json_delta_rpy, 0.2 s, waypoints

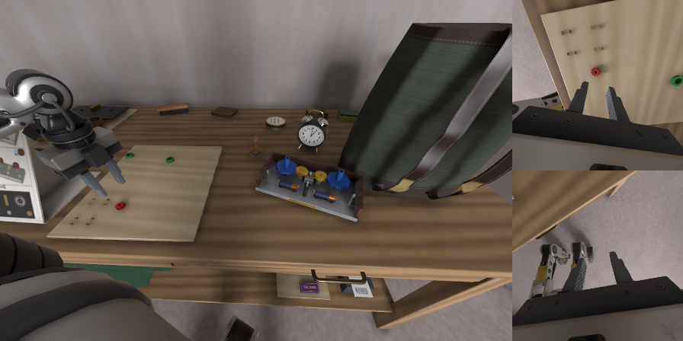R 329 -291 946, 0 0 -100, 16 -99 0, 44. L 226 477 868, 0 0 -100, 100 7 0, 34. Base. Head 27 41. Camera 115 38 1172, 67 34 -66, 45 -89 0

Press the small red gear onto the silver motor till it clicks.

{"right": {"position": {"x": 0.2, "y": 0.1, "z": 0.0}}, "left": {"position": {"x": -7.7, "y": 10.6, "z": -27.0}, "rotation": {"roll": 0.3, "pitch": 0.1, "yaw": 0.2}}, "head": {"pan": -0.1, "tilt": 0.0}}
